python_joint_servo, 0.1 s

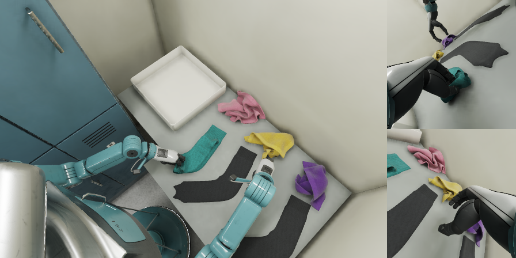R joints 27 12 3 102 12 -86 0, 541 -298 903, 0 0 -100, 100 0 0, 60, tips 15 9 124, 21 84 125, 4 84 125. L joints 12 14 -32 107 36 -56 -25, 413 10 823, 14 -22 -97, -53 81 -26, 6, tips 14 -34 125, 20 -55 126, 4 -56 126. Torso joints 334. Base. Camera 266 -257 1744, 31 30 -90, 57 -82 -7
right.servo_j([0.467, 0.210, 0.052, 1.786, 0.216, -1.508, -0.006])
right.gripper.move(0.060)
right.move_thumb(0.015, 0.009, 0.124)
right.move_index(0.021, 0.084, 0.125)
right.move_middle(0.004, 0.084, 0.125)
left.servo_j([0.213, 0.251, -0.562, 1.872, 0.631, -0.974, -0.438])
left.gripper.move(0.006)
left.move_thumb(0.014, -0.034, 0.125)
left.move_index(0.020, -0.055, 0.126)
left.move_middle(0.004, -0.056, 0.126)
torso.move(0.334)
base.move(0.000, 0.000, 0.000)

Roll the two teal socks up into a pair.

right.gripper.move(0.059)
right.move_thumb(0.015, 0.010, 0.124)
right.move_middle(0.004, 0.085, 0.125)
left.servo_j([0.215, 0.250, -0.563, 1.867, 0.629, -0.975, -0.438])
left.gripper.move(0.000)
left.move_thumb(0.019, -0.065, 0.112)
left.move_index(0.020, -0.034, 0.116)
left.move_middle(0.005, -0.045, 0.121)
